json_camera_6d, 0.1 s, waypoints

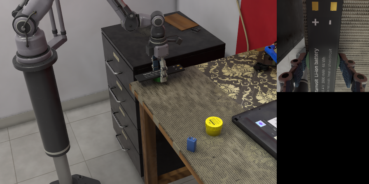R 85 -73 1458, 6 82 57, 37 51 -78, 61. Camera 796, -6 -82 -56
{"arm": {"position": [0.085, -0.073, 1.458], "rotation": [0.925, -0.261, 0.276, 0.375, 0.506, -0.777], "gripper": 0.061}}

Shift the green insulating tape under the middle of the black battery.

{"arm": {"position": [0.092, -0.080, 1.462], "rotation": [0.921, -0.266, 0.283, 0.383, 0.505, -0.773], "gripper": 0.055}}
